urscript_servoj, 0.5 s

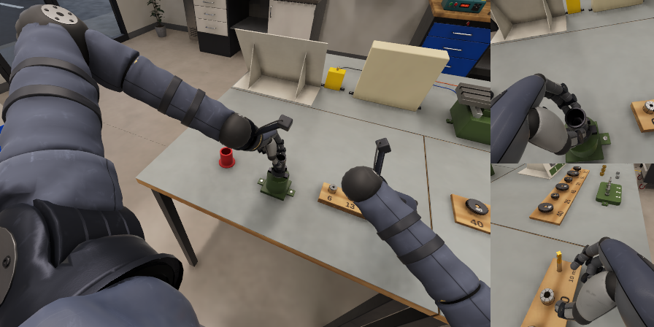R joints 54 6 -68 85 4 -114 143, 604 -39 943, 52 10 -85, 19 -98 0, 34, tips 15 13 124, 15 80 125, 6 44 74, -10 40 66, -22 39 60. L joints -55 121 30 125 32 -42 132, 523 253 993, 20 -41 -89, -89 -45 0, 25, tips 15 -26 124, 24 -66 125, 6 -66 125, -10 -42 56, -22 -42 51. Torso joints 742. Base. Camera 113 51 1453, 53 43 -73, 62 -78 0
servoj([0.9406, 0.0962, -1.1904, 1.4797, 0.0651, -1.9841, 2.4923]) # right
rq_move(165) # right
set_thumb([0.015, 0.013, 0.124]) # right
set_index([0.015, 0.080, 0.125]) # right
set_middle([0.006, 0.044, 0.074]) # right
set_ring([-0.010, 0.040, 0.066]) # right
set_little([-0.022, 0.039, 0.060]) # right
servoj([-0.9608, 2.1045, 0.5310, 2.1791, 0.5568, -0.7259, 2.2951]) # left
rq_move(190) # left
set_thumb([0.015, -0.026, 0.124]) # left
set_index([0.024, -0.066, 0.125]) # left
set_middle([0.006, -0.066, 0.125]) # left
set_ring([-0.010, -0.042, 0.056]) # left
set_little([-0.022, -0.042, 0.051]) # left
set_torso([0.742])
set_base([0.000, 0.000, 0.0000])

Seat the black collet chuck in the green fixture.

servoj([0.9398, 0.0974, -1.1903, 1.4818, 0.0649, -1.9843, 2.4928]) # right
rq_move(164) # right
set_index([0.015, 0.081, 0.125]) # right
set_little([-0.021, 0.039, 0.060]) # right
servoj([-1.0029, 2.1054, 0.5446, 2.1721, 0.5139, -0.7292, 2.3226]) # left
rq_move(229) # left
set_thumb([0.018, -0.047, 0.118]) # left
set_index([0.022, -0.056, 0.122]) # left
set_middle([0.006, -0.056, 0.121]) # left
set_ring([-0.010, -0.043, 0.056]) # left
set_little([-0.021, -0.041, 0.052]) # left
set_base([0.000, 0.000, 0.0003])
